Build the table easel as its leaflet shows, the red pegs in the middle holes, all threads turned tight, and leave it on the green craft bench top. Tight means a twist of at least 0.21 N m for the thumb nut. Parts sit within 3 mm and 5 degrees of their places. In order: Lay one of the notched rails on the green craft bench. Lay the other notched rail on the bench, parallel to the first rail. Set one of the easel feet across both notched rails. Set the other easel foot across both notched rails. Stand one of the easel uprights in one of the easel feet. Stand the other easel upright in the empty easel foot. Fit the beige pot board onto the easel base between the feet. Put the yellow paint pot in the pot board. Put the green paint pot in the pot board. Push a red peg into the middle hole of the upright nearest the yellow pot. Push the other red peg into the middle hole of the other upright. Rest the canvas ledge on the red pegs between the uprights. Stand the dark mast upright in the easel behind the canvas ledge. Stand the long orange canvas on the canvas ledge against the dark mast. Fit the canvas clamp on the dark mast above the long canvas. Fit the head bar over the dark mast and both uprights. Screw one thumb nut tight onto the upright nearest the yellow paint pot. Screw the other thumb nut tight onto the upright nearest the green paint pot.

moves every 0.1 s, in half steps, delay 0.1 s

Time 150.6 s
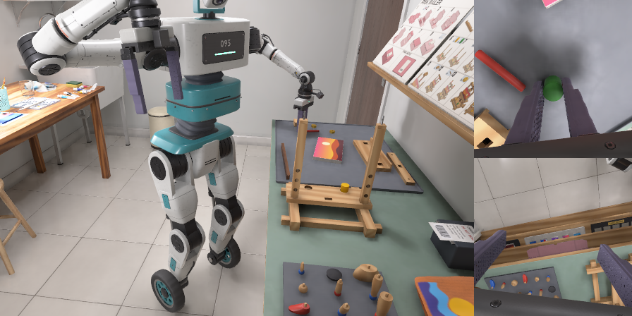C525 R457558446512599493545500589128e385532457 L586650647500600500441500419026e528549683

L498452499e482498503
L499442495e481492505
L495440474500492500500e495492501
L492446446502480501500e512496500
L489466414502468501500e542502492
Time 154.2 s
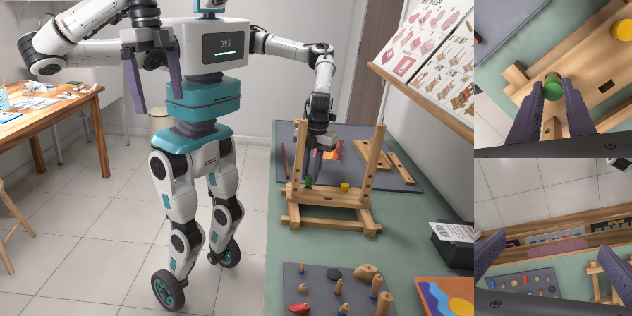C525 R457558446512599493545500589128e386532457 L566636497500600500580500441026e579546567

L502512501
L500508500
L500506500
L500506500
L500506500
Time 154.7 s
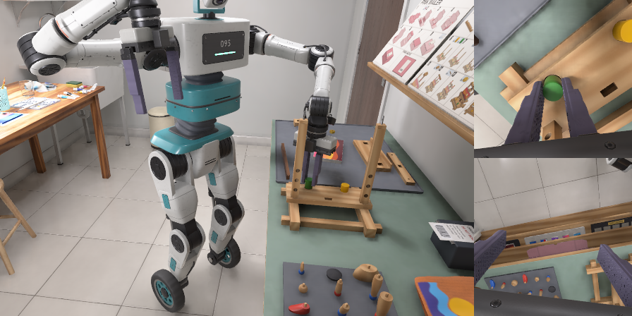C525 R457558446512599493545500589128e386532457 L566639497500600500580499441026e579547567

L500506500
L500506500
L500508500
L500508500
L498506499
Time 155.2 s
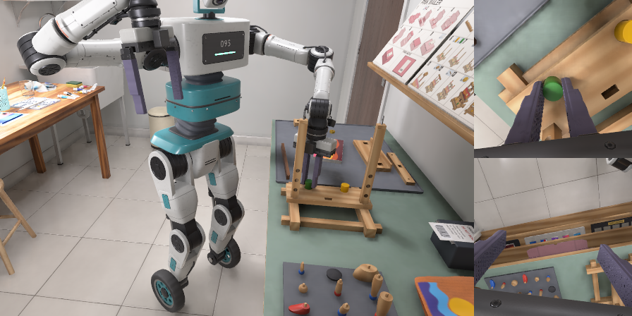C525 R457558446512599493545500589128e386532457 L566641497500600500580499441026e579548567

hold
L500504500
hold
hold
L500504500500500500514
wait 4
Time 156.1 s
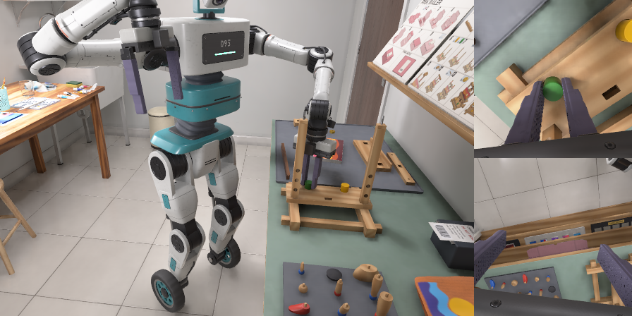C525 R457558446512599493545500589128e386532457 L566642497500600500580500440039e578549566

L500500500
L500490500
L502476501
L501460503
L500448507
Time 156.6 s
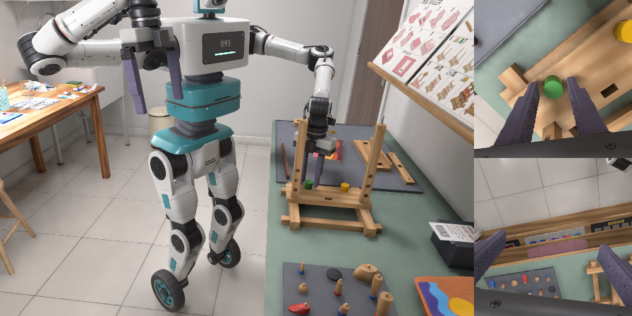C525 R457558446512599493545500589128e386532457 L566638497500600500580499440040e579547567

L509450528499504502500
L518466560498510503500e534470560
L525484587497514505500
L528496605495516504500
L531502616495518504500
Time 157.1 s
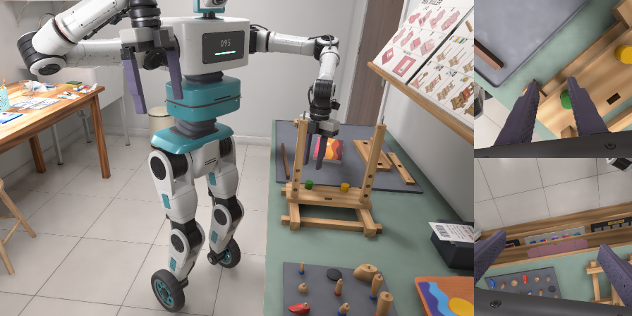C525 R457558446513599494545500589128e385532457 L570629512498600497575499434040e586540581

L532500617496520507500
L532500617496520507500
L532502617496518507500
L531504619499518506500
L531502619499518506500
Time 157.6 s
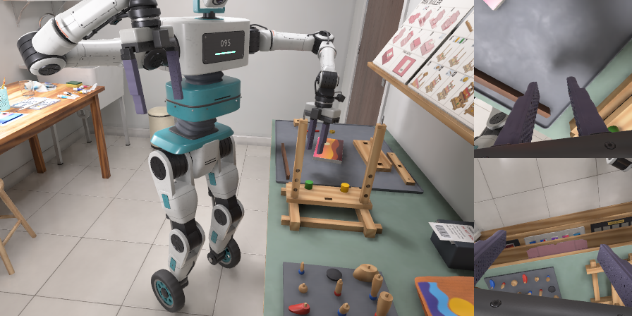C525 R457558446513599494545500589128e385532457 L579629545492599492562499422040e591539618

L531502619499518506500
L531502619498518508500
L531502619498520508500
L532502617497520505500
L532502617497518505500
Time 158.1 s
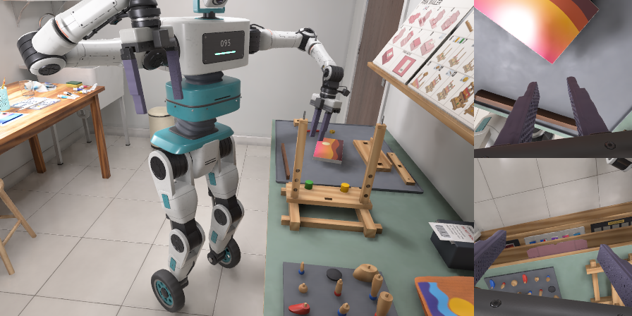C525 R457558446513599494545500589128e385532457 L588630578484598491547500412040e579539649

L531502619499518506500
L531502619500520507500
L531502619499520506500
L531500619499520506500e459502534
L531500619499520506500e468506523
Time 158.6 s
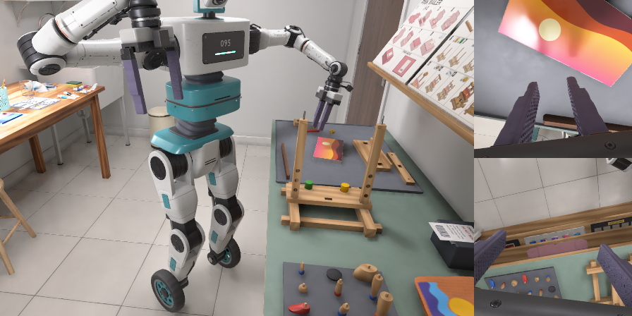C525 R457558446513599494545500589128e385532457 L596630611477597492531499405040e565538666

L532502617500520507500e478504513
L531502619500520507500e492502505
L531502616500518507500e499500502
L529502608501518505500e506500494
L525508590501516505500e512500488
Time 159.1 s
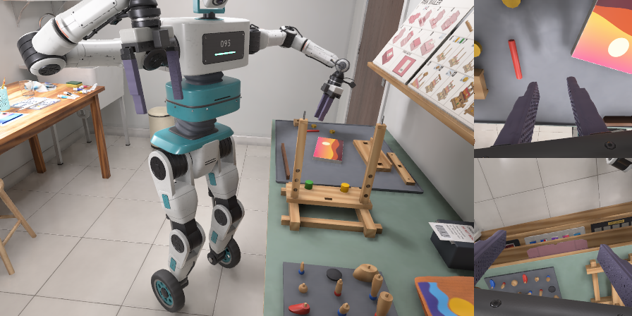C525 R457558446513599493545500589128e385532457 L605630643469595495514500401040e560539670

L521518571501512503500
L513524545502508501500
L507528520
L502524504
hold
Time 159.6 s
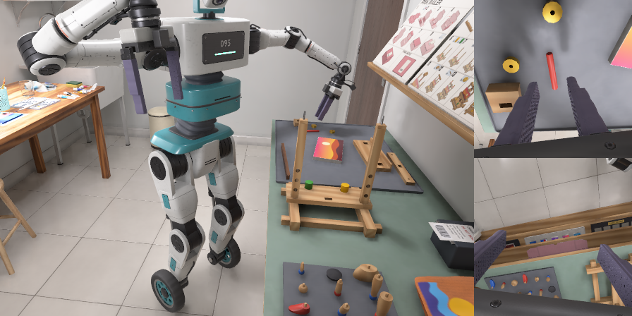C525 R457558446513599493545500589128e385532457 L608636657466594498506500400040e564540667

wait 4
L501500498
hold
hold
hold
L502520501
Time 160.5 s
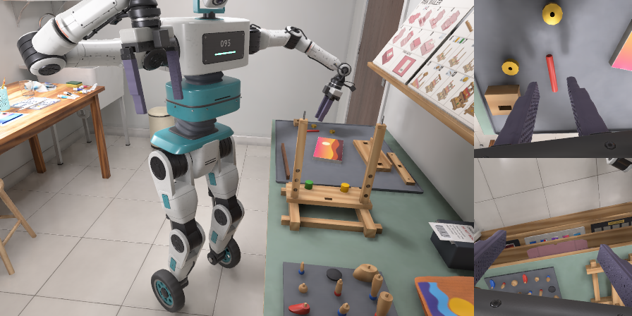C525 R457558446512599493545500589128e385532457 L609636657466594498506500400040e564540667

L502538501
L502544501
L502542501
L499538502
L499534502
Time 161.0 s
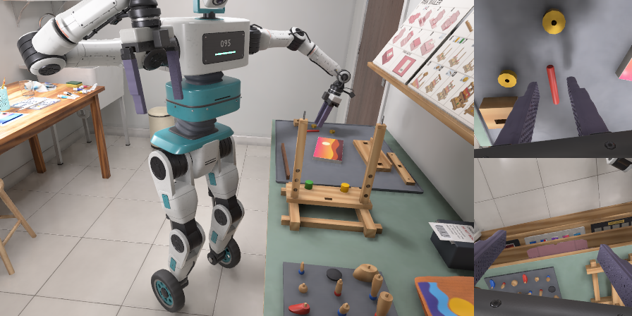C525 R457558446512599493545500589128e385532457 L609646657466594498506500400040e570541661

L500528500
L500520500
L500510500
hold
L500500500
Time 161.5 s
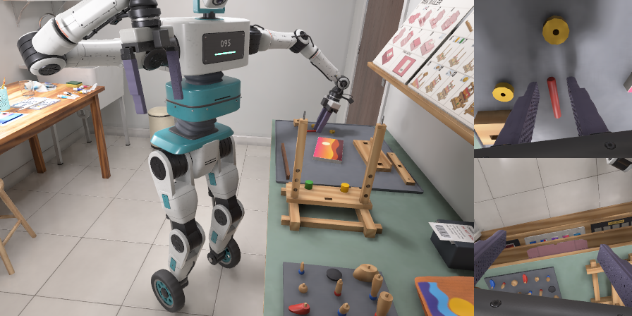C525 R457558446512599493545500589128e385532457 L609652657466594498506500400040e572542659

L500500500500502500460
hold
hold
hold
hold
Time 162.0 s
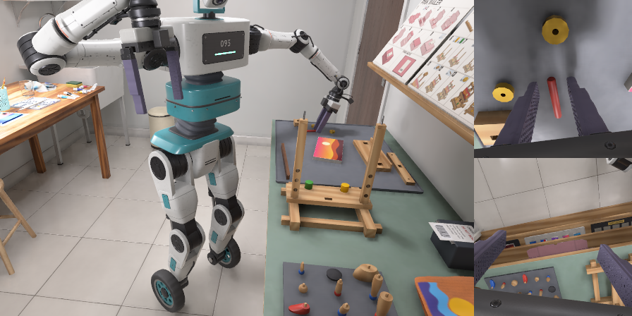C525 R457558446512599493545500589128e385532457 L609652657466594498505500400034e572542659

hold
hold
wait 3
L500484500
L500466500
L500450500
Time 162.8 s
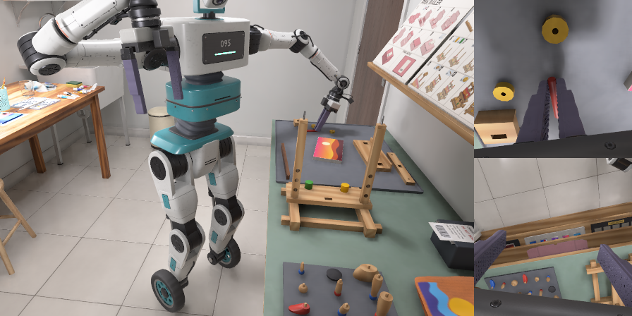C525 R457558446512599493545500589128e386532457 L609650657466594499505500400011e570541661

L500440496499498502500
L500436469499490502500
L500442437500480500500
L501460405500472500500
L501478382499464502500
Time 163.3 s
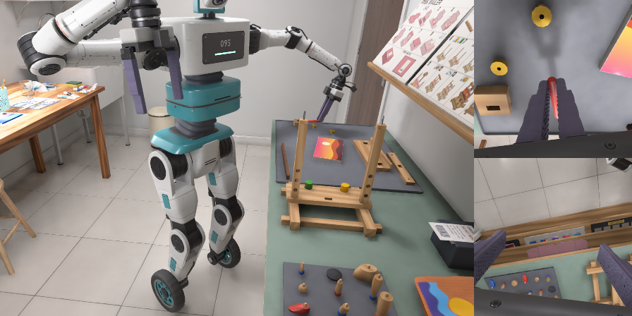C525 R457558446512599493545500589128e386532457 L609635650467594496513500401011e565539666

L503486371499460502500
L502488368499460502500
L501488370499460502500
L503488371500458500500
L504488372498458499500
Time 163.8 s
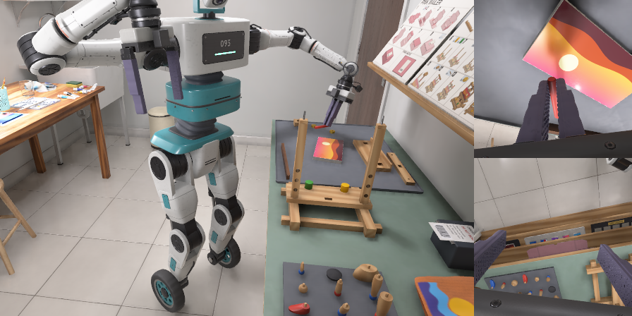C525 R457558446512599493545500589128e386532457 L609630615470594484547501412011e570539662

L504488372498460499500
L504486372498460499500
L505486370500458500500e537492454
L505486370499458502500
L504486372498460499500
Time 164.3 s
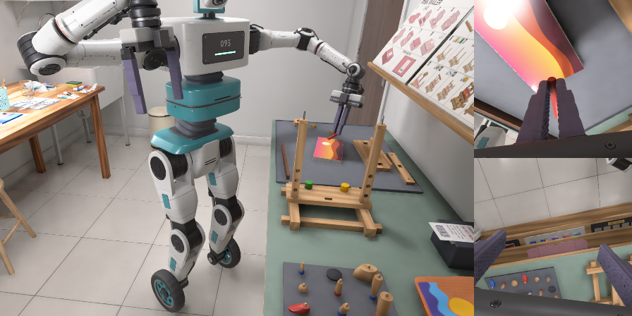C525 R457558446512599493545500589128e386532457 L610627580479594474577500437011e578539651

L503488374498460499500
L506486373498458499500
L506486373500458500500
L503490374500462500500
L501496374498470499500
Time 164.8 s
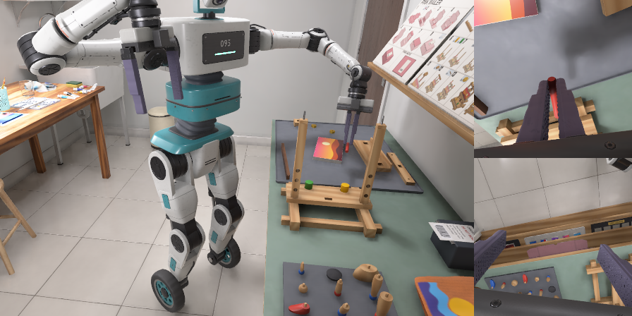C525 R457558446512599493545500589128e385532457 L612623540491594468597500474011e589538625

L497502377498478499500e516498395
L494508382498486499500e508498393
L490514392
L490514412
L492512432
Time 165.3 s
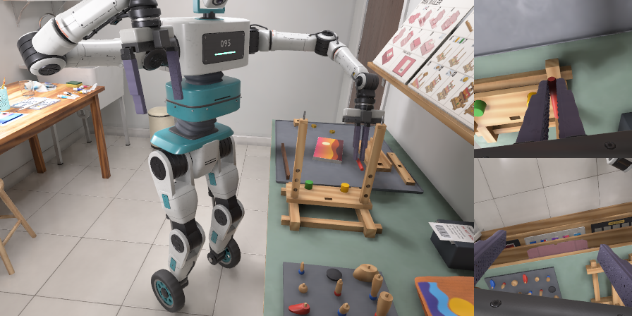C525 R457558445512599493545500589128e386532457 L610625508496594466599500488011e590539597

L495508450
L497506466
L499504483
hold
hold
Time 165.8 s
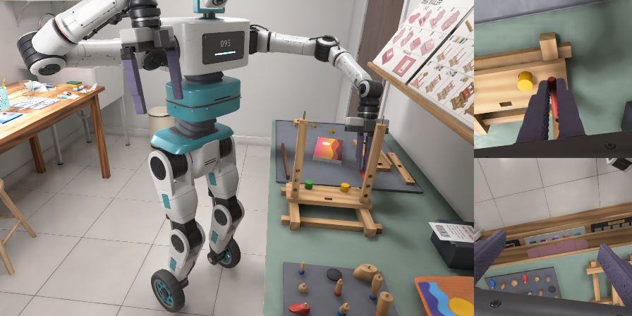C525 R457558445512599493545500589128e386532457 L609627498496594466599500488011e589541589

hold
hold
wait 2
L501500503
hold
hold
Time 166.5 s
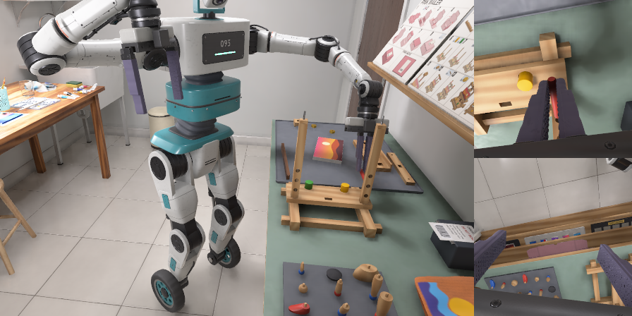C525 R457558446512599493545500589128e385532457 L609627498496594466599500488011e589541589

hold
L499500495502498501500
L499500490
L499500490
L498500492
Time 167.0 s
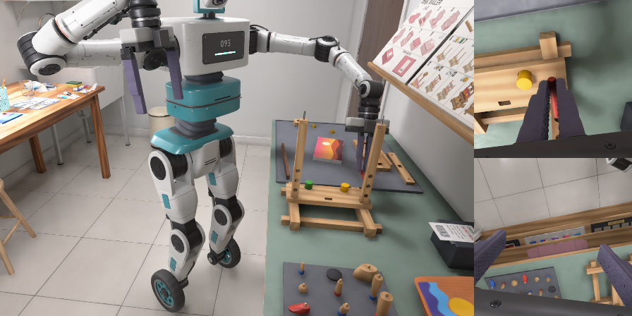C525 R457558446512599493545500589128e385532457 L609627497496594467599500489011e589541588

L500500493
L500500493
L500500493
L499500495
L499500495
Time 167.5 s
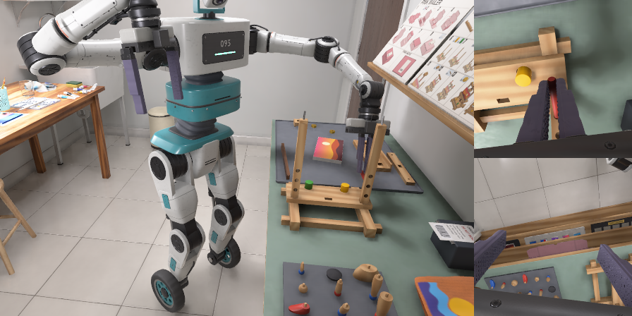C525 R457558446512599493545500589128e385532457 L609627495496594467599500489011e588541586

L500500493
L498500492
L500500493
hold
hold
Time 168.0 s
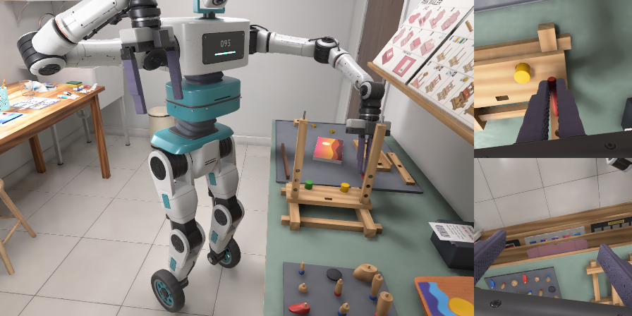C525 R457558446512599493545500589128e385532457 L608627493496594467599500489011e587542584

hold
L500500500
hold
hold
hold
L498500492
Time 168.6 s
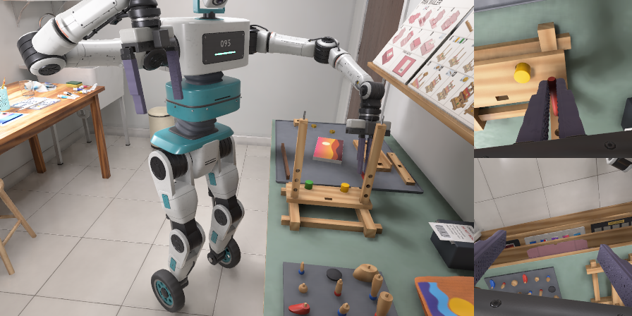C525 R457558446512599493545500589128e385532457 L608627493496594467599500489011e587542584

L498500485
L496500479
L497500477
L497500475500498500500
L498500476
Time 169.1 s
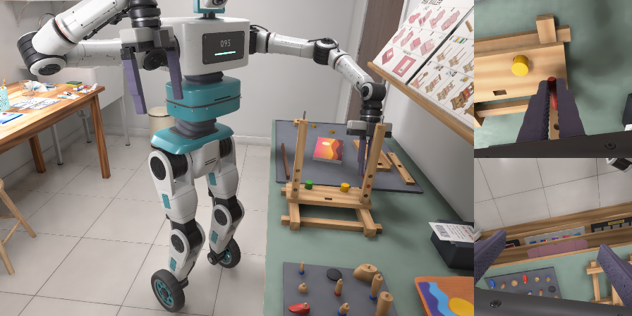C525 R457558446512599493545500589128e385532457 L608627489496594467599500489011e586543580

L496502479
L497502482
L499500486
L501500491
L500500496
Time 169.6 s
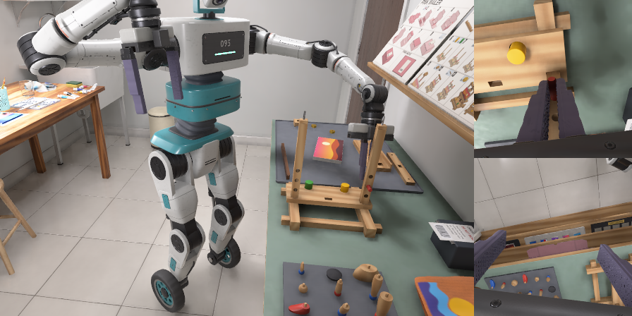C525 R457558446512599493545500589128e386532457 L607627483496594467599500490011e583544573

hold
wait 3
L500498500500500500515
hold
hold
hold
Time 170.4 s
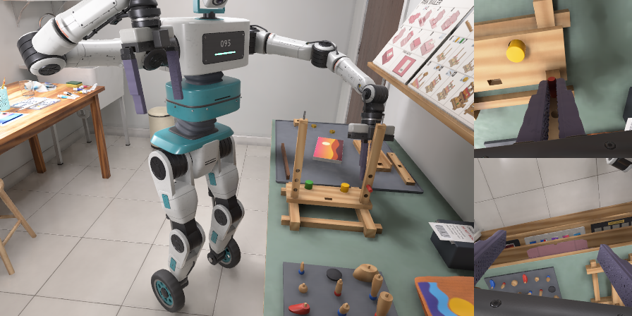C525 R457558446512599493545500589128e385532457 L607627483496594467599500490021e583544573

hold
hold
L501500503
L502494515
L504486528
L505478543
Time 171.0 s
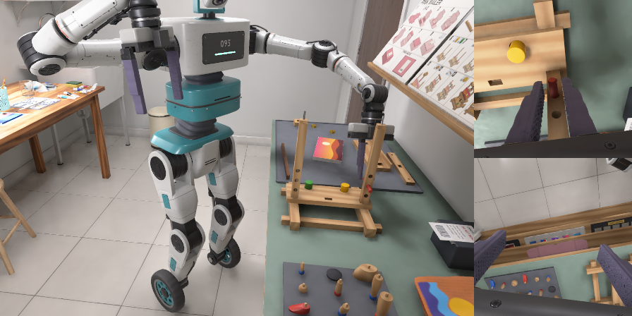C525 R457558445512599493545500589128e385532457 L607626484497594467599500490026e584543575

L507476558502502501500
L512482577506510501500
L515492595512520500500
L520502610515530498500
L525510622519538495500
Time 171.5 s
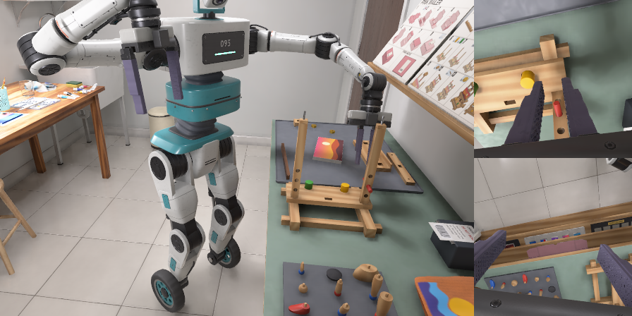C525 R457558446513599494545500589128e385532457 L610621503495596471598500482026e589538591

L526512628523540493500
L528514629524540491508
L531514628522542490500
L531514628521542489517e499486560
L531512628520540486500
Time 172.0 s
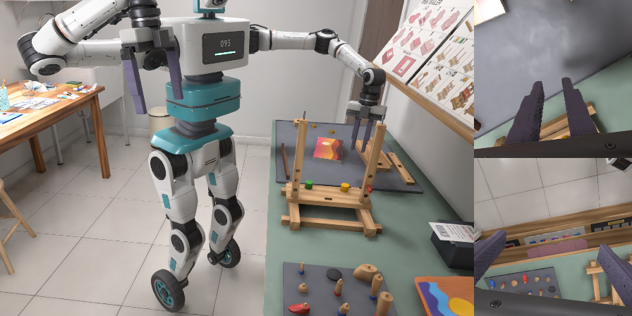C525 R457558446513599494545500589128e385532457 L619625541496600494583500444042e591535612

L532512626519540484509
L534512626517540483500
L535512624515540483509
L534512623513540482500
L534512623512540479509
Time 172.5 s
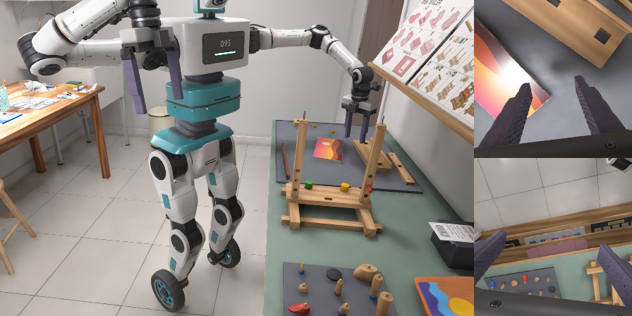C525 R457558446513599494545500589128e385532457 L627628573511599508558500419061e588534631

L536510622511540478500
L536510619508540479509
L534512618508540479500
L534512618506540478509
L535510617504540477500
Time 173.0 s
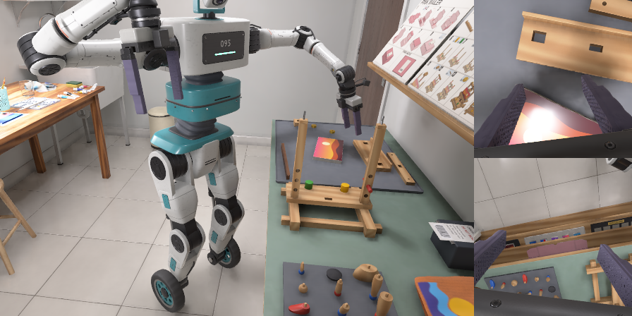C525 R457558446513599494545500589128e385532457 L637631606534594507522500403079e573538658

L535508617503540476506
L543508612500540477500
L553510602498538480500
L581510567498526485500
L607508532499514490500
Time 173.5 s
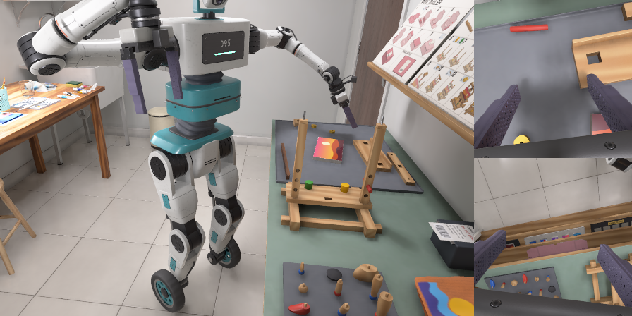C525 R457558446513599493545500589128e385532457 L650634640553584490483499402094e556540673

L616504504500508496500
L610502491
L593502486501500498500
L572504485
L553504485
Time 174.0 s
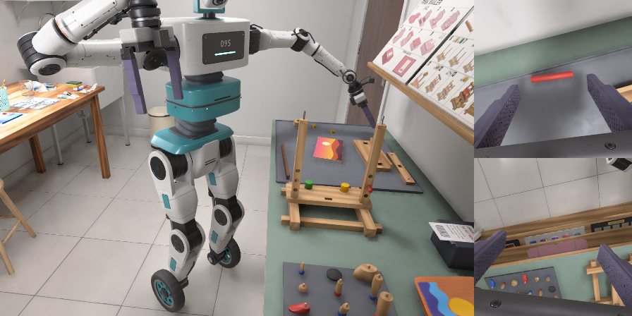C525 R457558446513599493545500589128e386532457 L676635641556582487478500402094e574541656

L537504489
L520502493
hold
hold
hold
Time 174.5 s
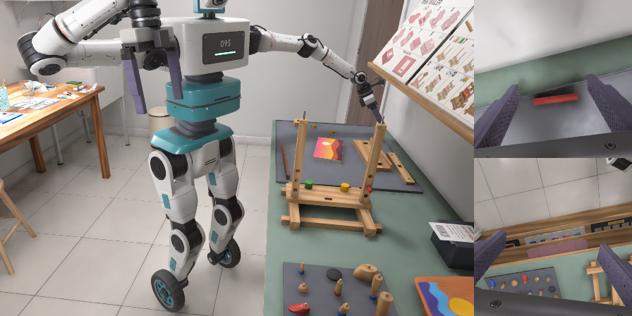C525 R457558446512599493545500589128e385532457 L685636639556582487478500402094e580546647

L499520502
L497538501
L498544499500502500500
L500542500
L500540500
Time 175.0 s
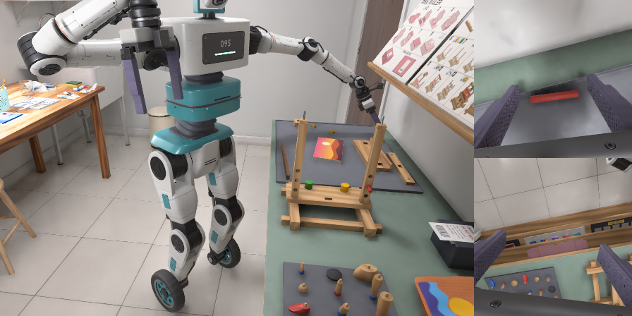C525 R457558446512599493545500589128e386532457 L684642639556582487477500403094e581550644

L500536500
L500528500
L500520500
L500510500
hold
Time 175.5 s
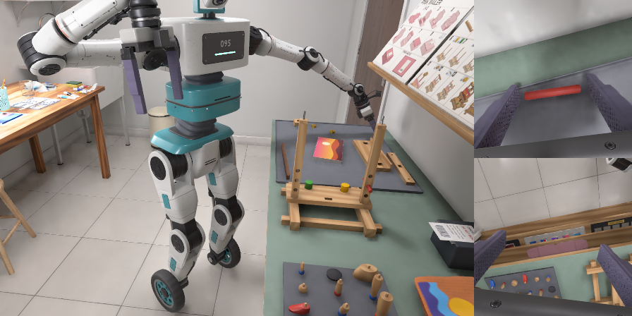C525 R457558446512599493545500589128e386532457 L684651639556582487477500403094e582559638

hold
L500500500500500500460
L500500500500500500460
L500500500500500500460
L500500500500500500460
L500500500500500500490
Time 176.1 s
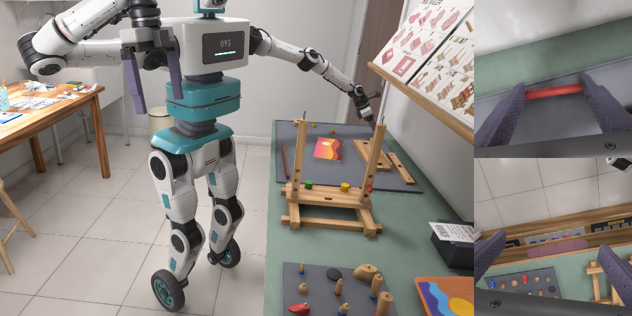C525 R457558446512599493545500589128e386532457 L684651639556582487477500403079e582559638

L500500500500500500490
L500500500500500500490
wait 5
L500484500
L500464500
L499446502
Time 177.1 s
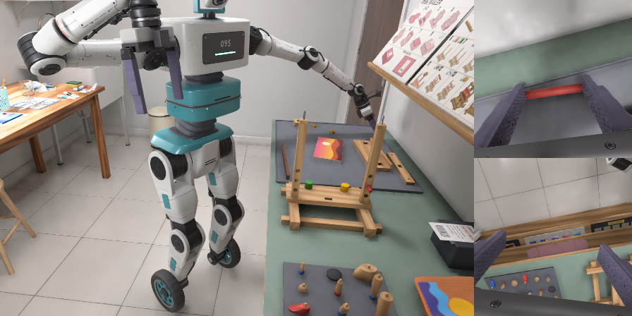C525 R457558446512599493545500589128e385532457 L684649639556582487477500403079e582558639

L497438498500504500500
L480442490500518500500
L462454482499532502500
L448474474499548502500
L438496467500558500500
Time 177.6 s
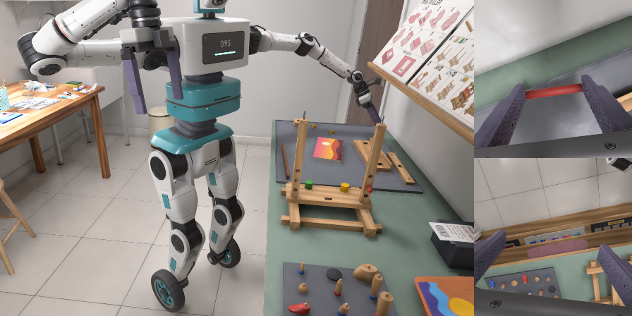C525 R457558446512599493545500589128e386532457 L677635636551582475456500410079e576544654

L434504465498562499500
L432506466497562501500
L431506468499562502500
L430506469500562500500
L429506471500562500500
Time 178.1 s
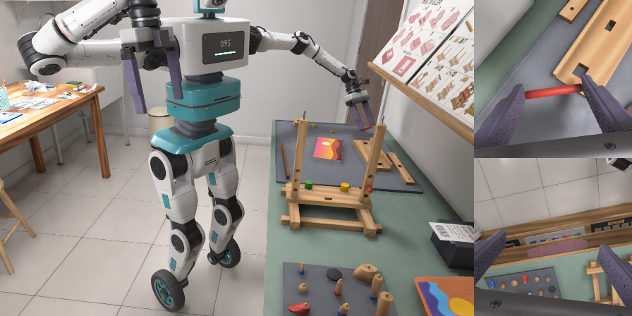C525 R457558446512599493545500589128e386532457 L660636628532582452416500445079e573544657

L429506471500562500500
L429506471500562500500
L428508473502562501500
L428506476502562501500
L428506476500562500500
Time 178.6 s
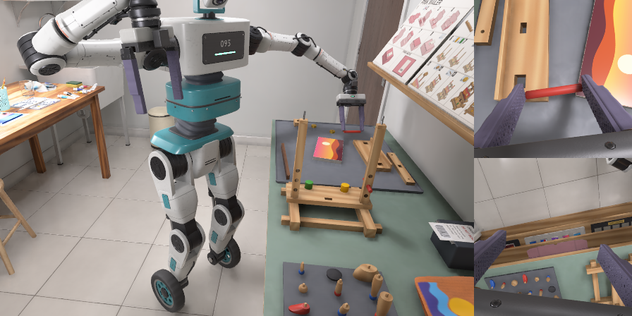C525 R457558446512599493545500589128e386532457 L640638620499582443400500502079e574546656

L428506476499562502500
L429506478499562502500
L430506481500562500500
L430506481502562501500e508494486
L430506481502560501500e510492487
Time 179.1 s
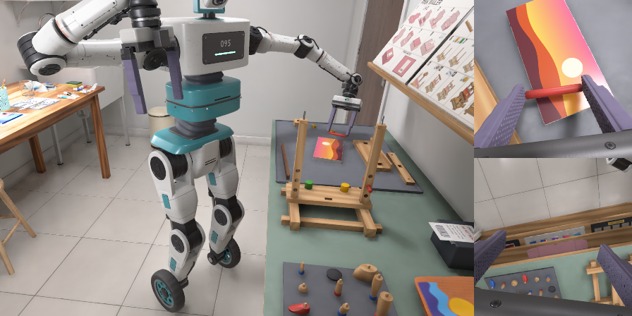C525 R457558446512599493545500589128e386532457 L618639614464582455422500563079e577547651

L431506482500560500500
L432506485499562502500
L435504484499562502500
L435506484502560501500
L437506485502560501500
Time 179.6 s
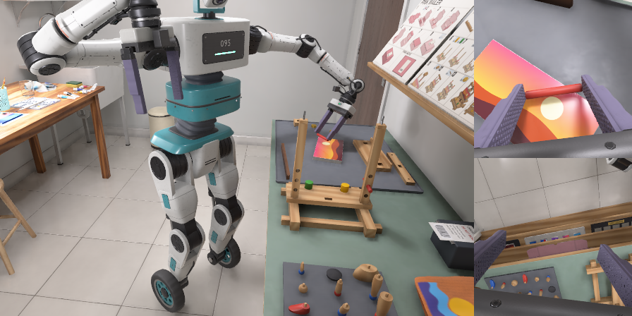C525 R457558446512599493545500589128e386532457 L600641609445582483470500595079e579546649

L441504486500556500500
L445504486500552500500
L455506489500544500500
L465508493499534502500
L477512496499522502500
